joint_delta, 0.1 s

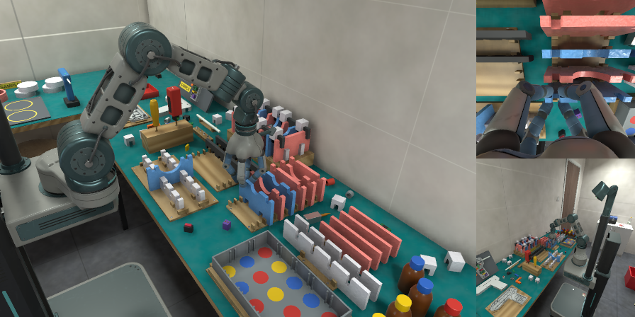R joints 78 -70 30 99 0 52 128, 499 -219 91, 0 0 -100, -72 -70 0, 19, tips 0 -19 157, 19 0 158, 0 19 158, -20 0 157. Torso joints 531. Base. Camera -9 -923 699, 48 70 -53, 83 -56 1

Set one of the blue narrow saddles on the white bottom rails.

R500500499500500501500482t500505498i493500496m500490495r510500495 B500500500
